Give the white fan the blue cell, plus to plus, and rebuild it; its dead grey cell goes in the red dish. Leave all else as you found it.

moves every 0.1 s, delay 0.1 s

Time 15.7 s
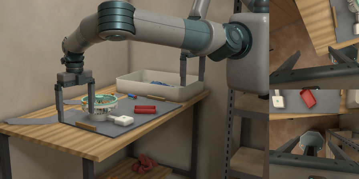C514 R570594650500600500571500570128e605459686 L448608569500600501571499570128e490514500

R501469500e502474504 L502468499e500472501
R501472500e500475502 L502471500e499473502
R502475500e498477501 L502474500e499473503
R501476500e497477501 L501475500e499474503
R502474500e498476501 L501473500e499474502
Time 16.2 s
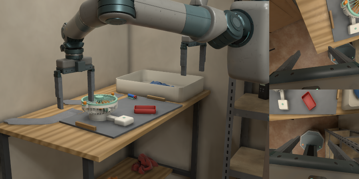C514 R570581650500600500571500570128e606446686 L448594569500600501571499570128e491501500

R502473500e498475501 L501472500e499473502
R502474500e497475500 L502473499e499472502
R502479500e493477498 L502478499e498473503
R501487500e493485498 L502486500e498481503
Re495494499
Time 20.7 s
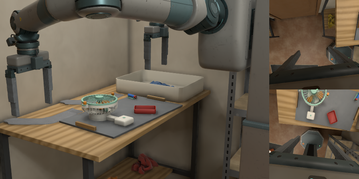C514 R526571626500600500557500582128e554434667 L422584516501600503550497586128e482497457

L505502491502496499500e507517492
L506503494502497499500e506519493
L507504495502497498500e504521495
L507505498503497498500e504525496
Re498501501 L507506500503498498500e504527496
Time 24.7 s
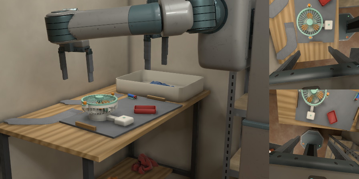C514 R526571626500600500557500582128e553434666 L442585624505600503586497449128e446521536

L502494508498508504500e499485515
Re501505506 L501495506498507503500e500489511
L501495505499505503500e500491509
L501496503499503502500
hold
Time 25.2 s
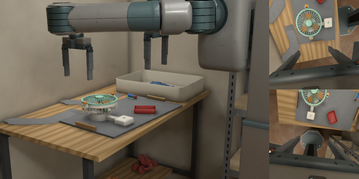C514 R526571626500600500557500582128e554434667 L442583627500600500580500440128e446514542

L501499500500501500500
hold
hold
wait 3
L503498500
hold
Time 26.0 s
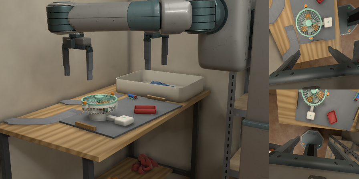C514 R526571626500600500557500583128e554434667 L442583627500600500579500439128e446514542

L503498501
hold
hold
L502498500
hold
R499501504500497500494 L504501503500500500475
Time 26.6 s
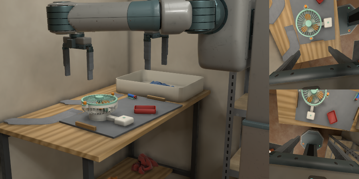C514 R526571626500600500557500583128e554434667 L442583627500600500579500439128e446514542

R493505512500492500500 L508505511500500501500
R484510523500484501488 L512510520500500501460
R475515536500475501500 L515514528499500501467
R468519544500468500488e493550566 L517516532499500500460
R465521549500464500500e496561574 L518516532500500500466
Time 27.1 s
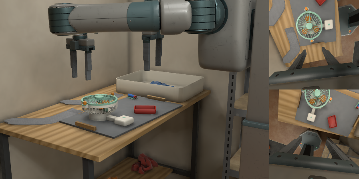C514 R521574632500600500542500591110e552440676 L445585632500600500579500439070e446516547

R464522551500463500488e500566571 L520518533500500500461
R463522551500462501500e503565561 L522521535
R463523551501462501488 L525524537500500500494
R463522551501462501500 L526527538
R463522551501463501487 L525527533
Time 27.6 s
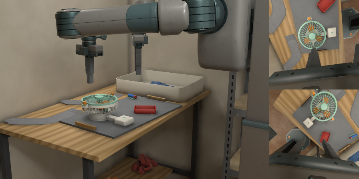C514 R504585656501600499484501599074e553470706 L454595649500600499579499439000e451522566

R462522550501462501500 L520522526501500501500
R461522549501462501488e497541515 L514515517
R461523548500462501500e495541511
R462525539500466501487e490539504 L503502502
R465530522500474501500e482539495
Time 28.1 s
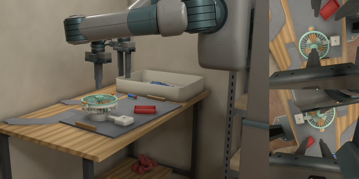C514 R489594675501600500438501579049e553484713 L461603658499600499579500439000e454527573

R470531504501483502496e476535487
R478527492e478526485
R486518489
R493508492501499501500
hold
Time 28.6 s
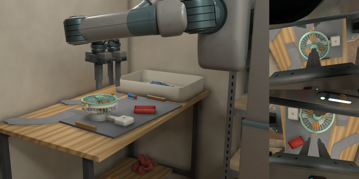C514 R478606680500600500421500561032e546496710 L461603658499600500579500439000e454527573

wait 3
R501499499
hold
R502498499 L501499499
R502498499
R502498499
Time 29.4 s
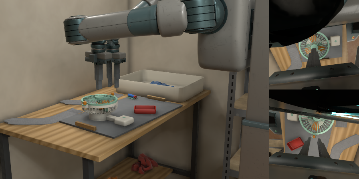C514 R477607679500600500421500561032e545497709 L461603658499600500579500439000e454527573

L500500499
hold
hold
L501499499
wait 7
R501505499 L501505499e501500502
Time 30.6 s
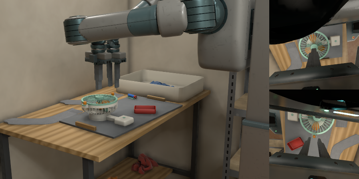C514 R477606679500600500421500561032e545496709 L461604658499600500579500439000e453527573

R501512499 L501511499
R501518499 L501516499
R500519499 L501518500
R500518499 L501517500
R500515498 L502515500
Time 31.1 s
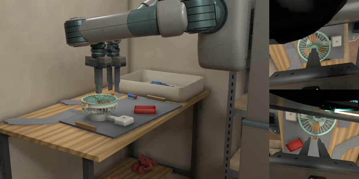C514 R477612679500600500421500561032e544500709 L461609658499600500579500439000e454529573

R501509499 L502509499
hold
hold
R501499499
R501499499500500500468
hold
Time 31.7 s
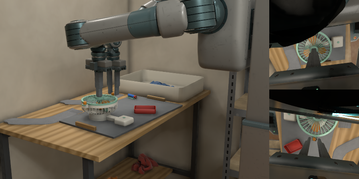C514 R477616678500600500421500561032e543503708 L461612658499600500579500439000e454531574

hold
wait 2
L500503499
R501498499 L500507499
R501494499 L500510499
R501490499 L500513499
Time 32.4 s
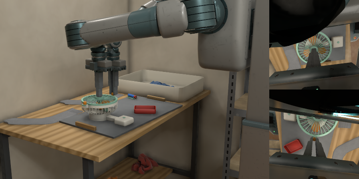C514 R477616678500600501421499561014e543503708 L461612658500600500579500439000e454531573

R501485499 L500514499
R501481499
R501480499e501490500
R500485500e502490500
R499491501
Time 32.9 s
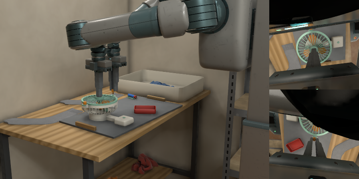C514 R477610678500600500421500561014e544500709 L461612658500600500579501439000e455532574

hold
hold
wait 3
R499500501
R499500502
hold
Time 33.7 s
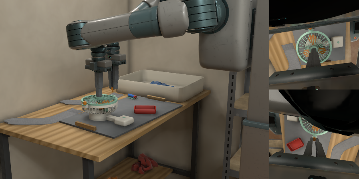C514 R477609678500600500421500561014e544499708 L461612658500600500579500439000e455532574

hold
hold
R510495502502493498500 L500506499
R521491502506484497500 L500497498
R534492498512473494500e501487498 L496488493
R542496490517465492500e493489490 L491480487500499500510
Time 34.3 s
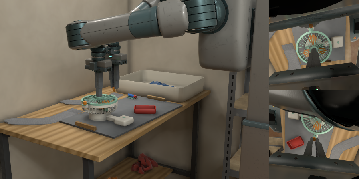C514 R481607679502600504415499552014e545495709 L461612658500600500579500439000e454531573

R546504481523460492500e484501483 L486477479500500500508
R543510474526458494500e475505473 L483481473500500500509
R539515471527457498500e471518469 L481488471
R536516471527457501500e470524466 L480494472500500500518
R534516470526457504500e472537468 L480497473
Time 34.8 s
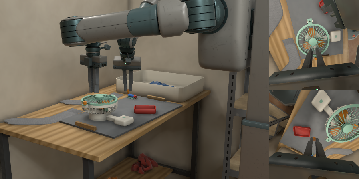C514 R497610672500593535400499501014e538496702 L455606649500600500579500439015e451527565

R532517469525457508500e474552468 L482499474500500500506
R529520468524458511500e474561461 L484499477
R524525470522459514500 L487499480
R512534478519465515500e482565458 L492500487
R501539488514472514500e503573486
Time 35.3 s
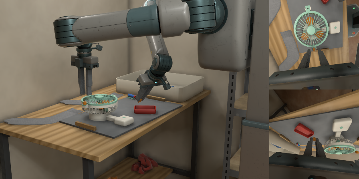C514 R510619659460573555419500441014e527516686 L447605639500600500579500439032e448527554

R497538496509482510500e518570508
R498531501505489507500e524556519
R499523502503494504500e519537515
R500517501e513523510
Re507512506 L501499499
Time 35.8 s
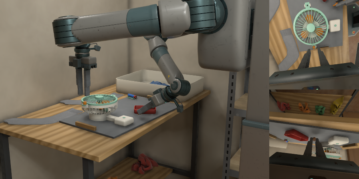C514 R509633656436558550438500421014e531542685 L446605638500600500579500439032e448526553

R501505500
hold
hold
hold
hold
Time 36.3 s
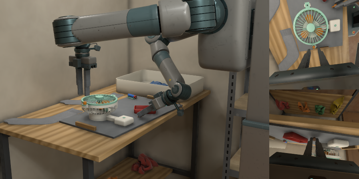C514 R509635656435557550439500421014e533546686 L446605637500600500579500439032e448526553

hold
L502499501
hold
hold
hold
R501499500500500500500
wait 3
R501499500500500500510
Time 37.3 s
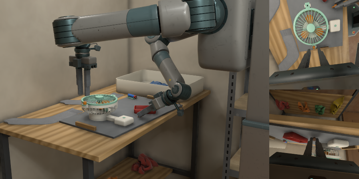C514 R509635656435557550439501421014e532546685 L446605638500600500579500439032e448526553

R501499500500500500508
hold
hold
R501499500500500500505
R503492498499500500500e504499508
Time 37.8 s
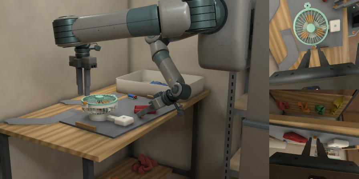C514 R509635656435557550439501421022e532546685 L446605638500600500579500439032e448526553

R506483496498501499509e509499515
R508469497494506494500e511486526
R507457500489513487500e510465534
R502452504483521482500
R495453506478528480507
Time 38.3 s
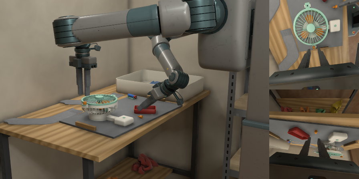C514 R511625656445567551432500427031e535542692 L446605638500600500579500439032e448526553

R485462509476534483500
R475470512476538487505
R468478514477541491500
R464482515478543493506
R461484514479543496500
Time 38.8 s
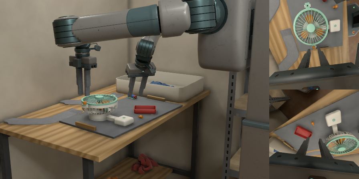C514 R501610661491592539403500478049e544526708 L446605638500600500579500439032e448526553

R460485514479543499506
R458485513479543503500
R456485513480543505504
R451487507482540507500
R446491499485535508500e492507490
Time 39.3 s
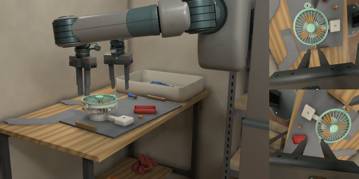C514 R484605666505599512406500535059e547528711 L446605638500600500579500439032e448526553

R448498487490525506500
R453503478495514504500
R464506475499506502500
R474506479
R486504487
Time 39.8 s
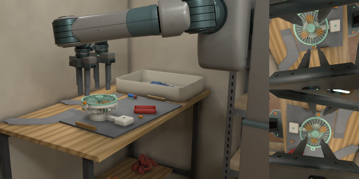C514 R464605660501600499420501561059e539531702 L446605638500600500579500439032e448526553

R494502494501500501500
hold
R501499500
hold
hold
hold
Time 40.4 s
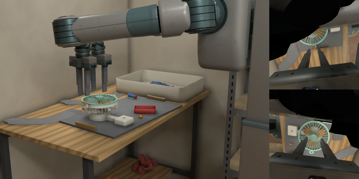C514 R461606658500600500420500561059e536531698 L446605638500600500579500439032e448526553

hold
hold
R503498500
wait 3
R502505500 L501506500
R502512499 L501513500
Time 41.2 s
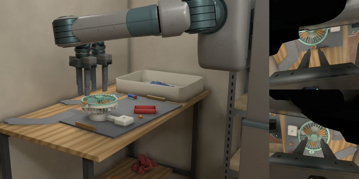C514 R461605658500600500420500561059e536531698 L446605638500600500579500439032e448526553

R502519499 L501520500
R502520499 L501521500
R502518500 L501520500
R502515500 L502517500
R502510500 L501511500
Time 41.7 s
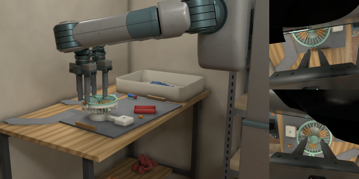C514 R461613658500600500420500561059e537535697 L446614638500600500579500439032e449531553

hold
hold
L502499500
R502499500500500500460 L502499500500500500468
R502499500500500500460
R502499500500500500460
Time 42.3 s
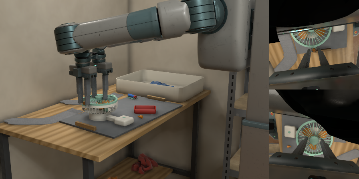C514 R462615658500600500420500561050e537537697 L445616638500600500579500439030e449532554

R502499500500500500490
R502501500500500500490
R501505500500500500490
R501508500 L501496500
R501512500 L501492500
R502513500 L501487500
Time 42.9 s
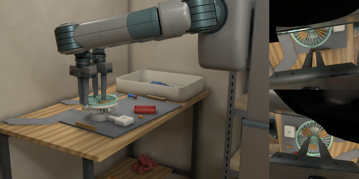C514 R462615658500600500420500561039e537537696 L446616638500600500579500439014e449532554

L501482500
R502514500 L501480500
L501481501
L500488501
L500493501
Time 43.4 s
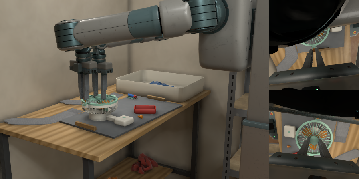C514 R462615658500600500420500561039e537537696 L446609638500600500579500439014e449530553

hold
L500499500
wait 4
L499500500
hold
hold
hold
R502509500e500502499 L501495490498507502500
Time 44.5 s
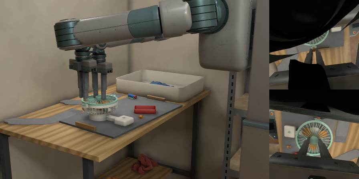C514 R462615658500600500420500561039e537537696 L446609638500600500579500439014e449529553

R502503500 L504491479495515505500
R502497500 L512492469491527510500e496482491
R502489500 L521496463487535515500e497482495
R502478500 L531504464486540519500
R503469503500499501500 L537509467487542522500
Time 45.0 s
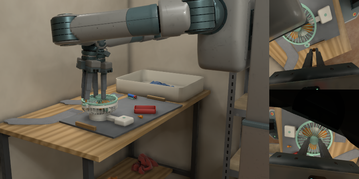C514 R461614658501600500420500561039e537536697 L449607627485599492556501417014e447525550

R510472514500493501500 L540514471490543524500
R517480529500487500500 L541515475493543526500
R524489544499480500500 L541516477496543526500
R529495554499476499500 L541516480500542526500
R531499558500474500500e536494538 L539519483504541525500
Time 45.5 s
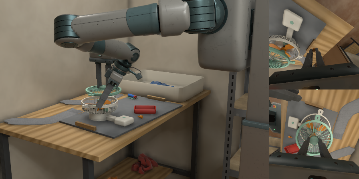C514 R467605668500600500412500547039e542531705 L465613615447585503495500400014e448526554

R531499558500474500500 L536522487507539524500
R531499558500474500500 L526530494508534521500e510544499
R532499559500474499500 L514538501509528517500e510548483
R532503560501473499500 L505538504507520512500e510545472
R531509558501474500500 L500532504505513508500e508536468
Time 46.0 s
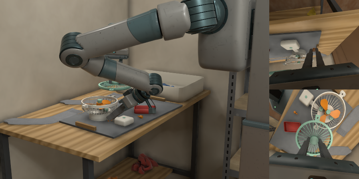C514 R480605693500600500400500510039e558528721 L476626612434563541447499415014e452542555

R524525544500480500500 L499523502503507504500e507526473
R516544526500488500500 L500518501502504502500e506519480
R507557511 L500511501e504512488
R503559503501498500500 Le502506494
R501549500
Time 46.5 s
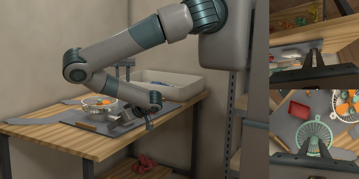C514 R488620708501600500401501487039e569533726 L476635613435557549439499421014e455555545

R501536499 L501500499
R501524499
R501518499
R500511500
R501506500
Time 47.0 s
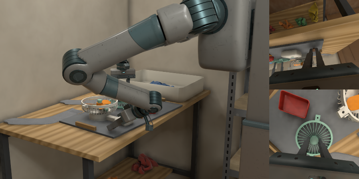C514 R488634708500600500401500487039e568542723 L476635613435557550439500421014e455555544

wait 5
R501500499 L501499499
hold
hold
R501499500
R501499500500500500500
hold
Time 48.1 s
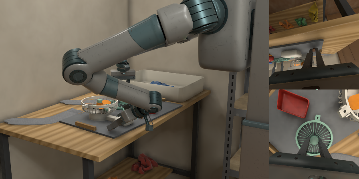C514 R488635708500600500401500487039e568543723 L476635613435557550439500421014e455555544

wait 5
R501499499500500500518 L501499500500500500510
L501499500500500500508
hold
hold
R501498499
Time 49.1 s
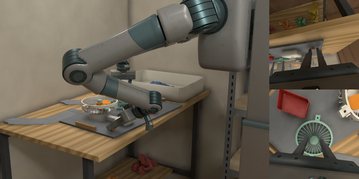C514 R488635708500600500401500487057e568543723 L476635613435558550439500421022e455555544

R500490499
R500480499 L501498499500500500506
R500464499 L503489496500499500500e500501492
R501451498 L505479493499496499504e500502485
R498441494500498500500 L500470489497484494500
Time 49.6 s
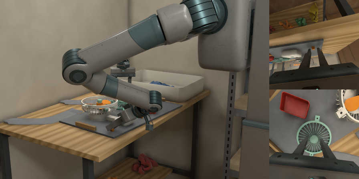C514 R488628708500600500401500487057e569538725 L477634612435558549440499420030e455556542

R495441488500494500495 L493465486494471488500
R488453474500488500500 L487466485493461482500
R480469460500482499495 L486470485493456479500
R475484449500477499500e462492477 L489475488496454478500e493480516
R472492443500475499496e459496472 L492478491498454478496e487463521
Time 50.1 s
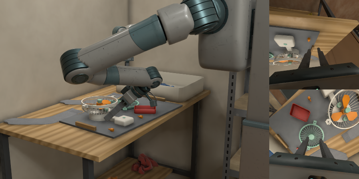C514 R483608698500600500404500472048e562529723 L473621607435575512483501402030e454553544

R472496442500474500500e459498469 L497480496502453479500e484448524
R471497442500474500496e459500466 L502482501504453479495e485443518
R472497443500474500500e460500463 L507485506508452480500e488447511
R472497443500475500497e461501461 L509487510510452482495e492465499
R474500446500477501500e465502461 L510489513512451484500e496487491
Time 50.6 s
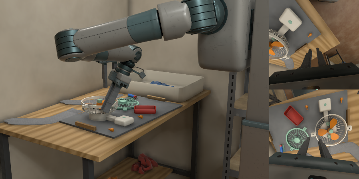C514 R471607677501600500419501441040e548529712 L471614606461590482543501410022e449535551

R477503452500479501500 L510491516514452486496e499502484
R483508465499485501500 L510491519516452489500
R491512479499491500500 L509491521518452491496
R497510491500496500500 L509491523519452494500
R500505497500498501500 L507491524519452496500
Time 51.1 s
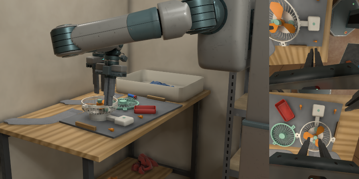C514 R462609658501600500438500422037e536530699 L475610613493599487592501461007e448534544

L506492525519453499500
L504492527519452502493
L504495532518452505500
L504498537517452506500e506519518
L505503545514455507500e509523537
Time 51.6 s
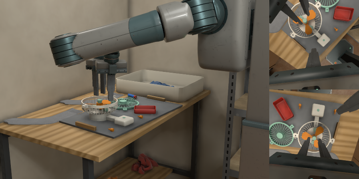C514 R462611658500600500439500420037e536531698 L477607624495599512595501531000e450541537

L506508549511460507500
L506509544507468506500
L505508534505477504500
L504504520503487503500
R501499499
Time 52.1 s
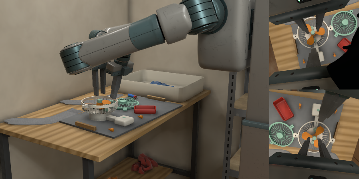C514 R462611658500600500439500421037e536531698 L478610642477596519565501576000e454550555

hold
hold
L501499499500500500500
hold
L501499500
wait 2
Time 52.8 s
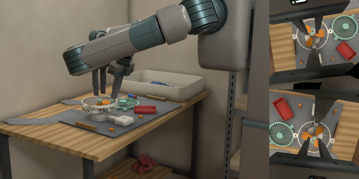C514 R461611658500600500439500421037e536531698 L479610645475595519561500579000e456551557

R501505500 L500506500
R501511500 L500514500
R501517500 L500520499
R501519500 L500520499
R501517500 L500518499
R500514500 L501515500
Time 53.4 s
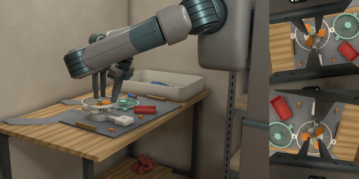C514 R461616658500600500439500420037e536534697 L479616645475595519561500579000e457554557

L501512500
R501505500 L501516500
hold
R500501501
hold
